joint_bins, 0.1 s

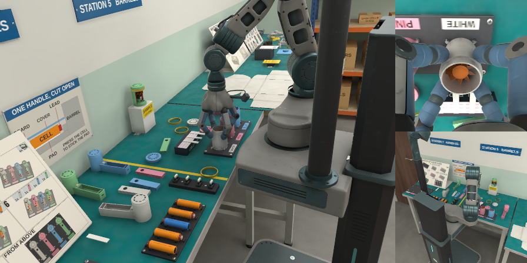R joints 85 -114 10 132 0 38 -28, 323 -29 71, 0 0 -100, 55 84 0, 48, tips 0 -33 155, 33 0 155, 0 33 156, -33 0 156. Torso joints 573. Base. Camera -200 849 592, 51 -73 -45, -84 -54 -8

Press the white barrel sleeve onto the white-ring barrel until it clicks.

127 128 130 128 128 125 128 51 128 128 128 128 128 128 128 128 128 128 128 128 128 128 128 128
